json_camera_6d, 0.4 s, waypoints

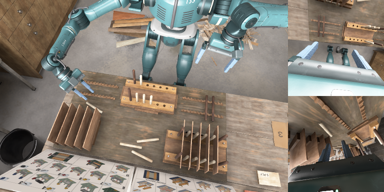R -268 -9 861, 60 64 48, 63 -75 21, 36. L 272 -126 716, -17 55 82, -95 -30 1, 110. Base. Camera 874, 0 -44 -90
{"right": {"position": [-0.268, -0.009, 0.861], "rotation": [-0.490, -0.172, 0.854, 0.629, -0.749, 0.210], "gripper": 0.036}, "left": {"position": [0.272, -0.126, 0.716], "rotation": [-0.249, 0.777, -0.579, -0.954, -0.300, 0.009], "gripper": 0.110}, "base": [0.000, 0.000, 0.000]}

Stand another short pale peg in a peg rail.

{"right": {"position": [-0.286, 0.020, 0.890], "rotation": [-0.588, -0.044, 0.808, 0.550, -0.754, 0.360], "gripper": 0.036}, "left": {"position": [0.271, -0.125, 0.716], "rotation": [-0.249, 0.777, -0.578, -0.954, -0.300, 0.008], "gripper": 0.110}, "base": [0.000, 0.000, 0.000]}
